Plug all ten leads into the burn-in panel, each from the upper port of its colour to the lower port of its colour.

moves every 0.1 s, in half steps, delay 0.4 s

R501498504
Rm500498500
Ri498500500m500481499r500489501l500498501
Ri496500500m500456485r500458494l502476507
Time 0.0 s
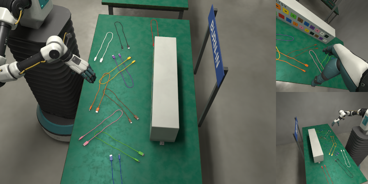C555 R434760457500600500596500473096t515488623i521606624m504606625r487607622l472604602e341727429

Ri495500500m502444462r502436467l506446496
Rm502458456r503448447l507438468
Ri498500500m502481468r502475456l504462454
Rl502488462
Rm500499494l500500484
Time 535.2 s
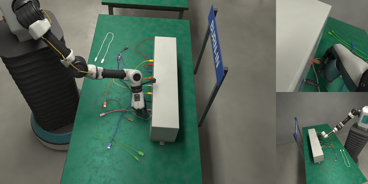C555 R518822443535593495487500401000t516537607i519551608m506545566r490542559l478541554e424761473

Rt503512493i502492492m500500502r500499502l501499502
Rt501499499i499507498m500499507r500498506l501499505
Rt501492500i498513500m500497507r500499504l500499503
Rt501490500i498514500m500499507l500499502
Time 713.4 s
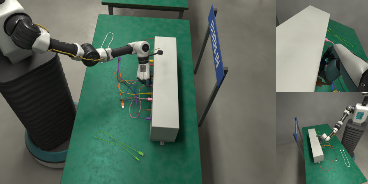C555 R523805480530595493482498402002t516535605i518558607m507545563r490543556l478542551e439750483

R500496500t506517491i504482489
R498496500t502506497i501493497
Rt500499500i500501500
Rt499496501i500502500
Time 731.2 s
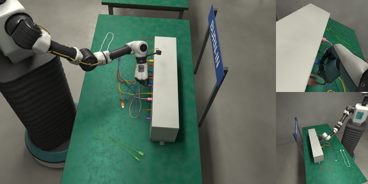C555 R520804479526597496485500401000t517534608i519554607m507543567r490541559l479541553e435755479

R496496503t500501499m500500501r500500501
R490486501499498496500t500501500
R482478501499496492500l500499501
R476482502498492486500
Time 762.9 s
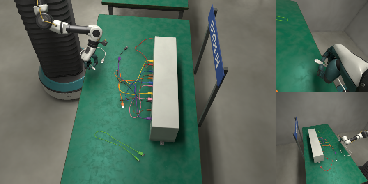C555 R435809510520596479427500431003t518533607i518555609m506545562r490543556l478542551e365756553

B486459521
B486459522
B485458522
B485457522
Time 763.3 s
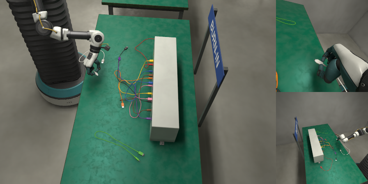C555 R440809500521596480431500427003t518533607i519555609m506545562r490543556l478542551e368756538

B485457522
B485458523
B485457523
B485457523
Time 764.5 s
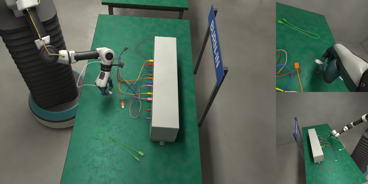C555 R464809464524596485448500415003t518533607i519555609m506545562r490543556l478542551e386756488

B486462520
B487462520
B487463519
B488465519
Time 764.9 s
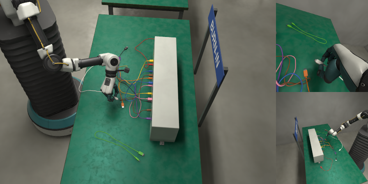C555 R473809454525596487454500411003t518533607i519555609m506545562r490543556l478542551e393756472

B488467518
B489468517
B489469516
B489471515
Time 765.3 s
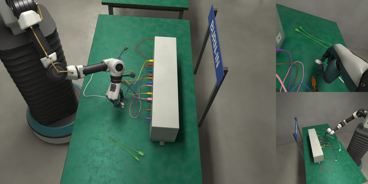C555 R482809445526596488459500409003t518533607i519555609m506545562r490543556l478542551e401756459

B490473514
B491475514
B492476513
B492478512
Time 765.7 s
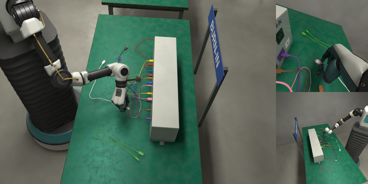C555 R490809438527596489464500407003t518533607i519555609m506545562r490543556l478542551e408756448

B493480510
B493483509
B494485508
B495486508
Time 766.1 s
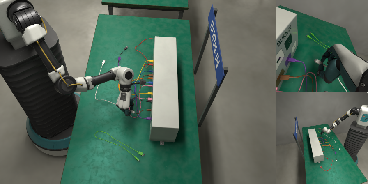C555 R497809433527596491468500405003t518533607i519555609m506545562r490543556l478542551e415756439

B496488506
B497490505
B497493504
B498495503
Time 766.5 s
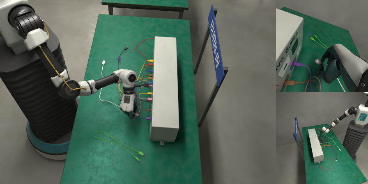C555 R502809429527596491470500405003t518533607i519555609m506545562r490543556l478542551e419756433

hold
hold
hold
R500510488500492500500
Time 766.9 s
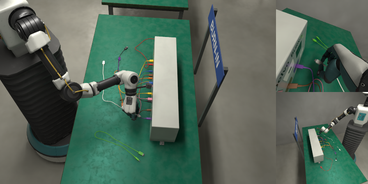C555 R505810427527596492472500404003t518533607i519555609m506545562r490543556l478542551e422756430

R502526471500484500500
R503542455500476500500
R504548449500474500500
R503540455500476500500t500509493i503486491
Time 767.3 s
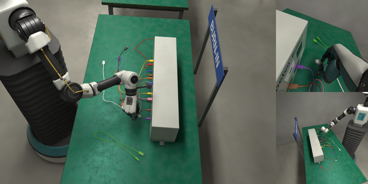C555 R505809427528596492472500404003t518533607i519555609m506545562r490543556l478542551e422756429

R501526469500482500500t500511492i503485489
R500512486500490500500t501513491i504483488
Rt500509494i503486491
Rt500506495i502488493
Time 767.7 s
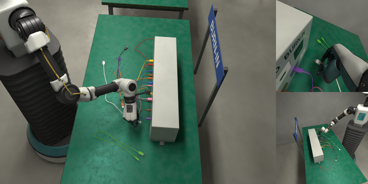C555 R506817419528596496486500401003t518533607i519555609m506545562r490543556l478542551e419754424

hold
hold
hold
hold
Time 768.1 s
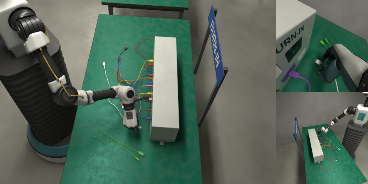C555 R506822415528596499495500400003t518533607i519555609m506545562r490543556l478542551e418753422

R510498502501500494500
R522498501500498488500
R530498499502498484500
R530498499502498484500
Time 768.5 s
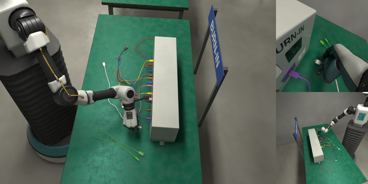C555 R506822415528596498495500400003t518533607i519555609m506545562r490543556l478542551e418753422

R530498499502498484500
R528498500502498486500
R520498501500500490500
R512496502499500494500
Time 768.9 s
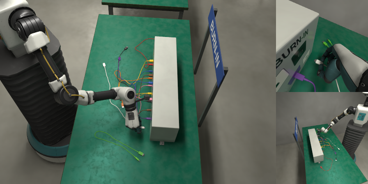C555 R510822415535594499495501400003t518533607i519555609m506545562r490543556l478542551e418754423

R504496501
hold
hold
hold
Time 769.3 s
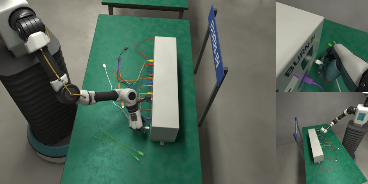C555 R517822414544590501496502400003t518533607i519555609m506545562r490543556l478542551e419755426

R500498500
R502498500
hold
R502496502502500500500
R502496502504500499500
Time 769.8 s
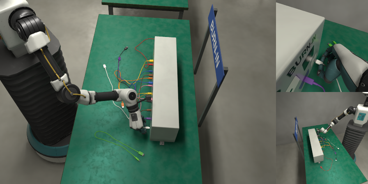C555 R517822414544590500497502400003t518533607i519555609m506545562r490543556l478542551e420756426

R502496502504498499500
R502494502498498500500t500508494i502486491
R504494501492498501500t501511493i503484489
R505494503494500503500t501513491i503483487
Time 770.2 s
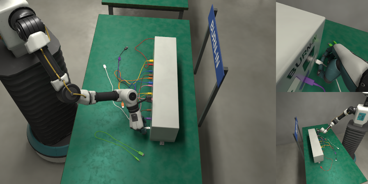C555 R517822414544590501497503400003t518533607i519555609m506545562r490543556l478542551e420756427

R503496504501502504500t502515490i504481486
Rt502517489i505479484
R502496502t502517488i505479483
hold
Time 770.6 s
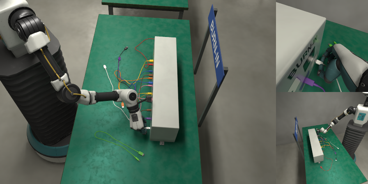C555 R518822414544590500498501400003t517533607i519555609m506545562r490543556l478542551e420756427

hold
R500496502502500498500
R500496502504500497500
R500496502500500498500
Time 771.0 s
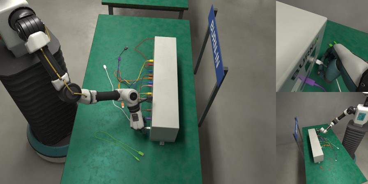C555 R518822414542591501497502400003t517533607i519555609m506545562r490543556l478542551e421756428

R501496504494500501500
R501498504498500500500
R500498502506500501500
R500496500502500502500
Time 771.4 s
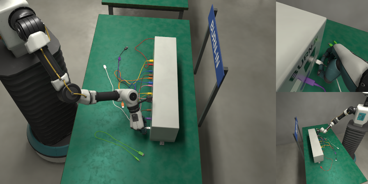C555 R518822414543590502497504400003t517533607i519555609m506545562r490543556l478542551e421755427

R502496502495500505500
hold
R502496502500500502500
hold
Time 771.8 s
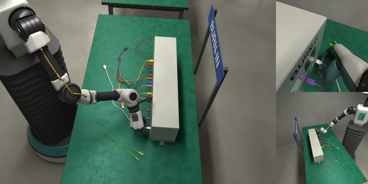C555 R518822414543590502496504400003t517533607i519555609m506545562r490543556l478542551e421755427

hold
hold
R502494502503502506500
R503492504506502511500
